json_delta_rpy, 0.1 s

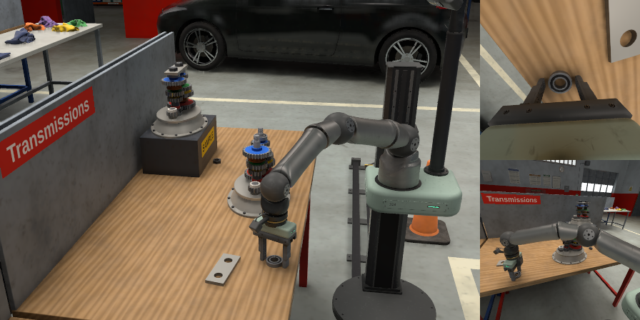R 636 -388 14, 0 0 -100, -40 -92 0, 61. Camera 1920 -252 863, -91 -16 -39, -17 99 -2

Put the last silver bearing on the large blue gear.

{"arm": {"grip": 0.19}}
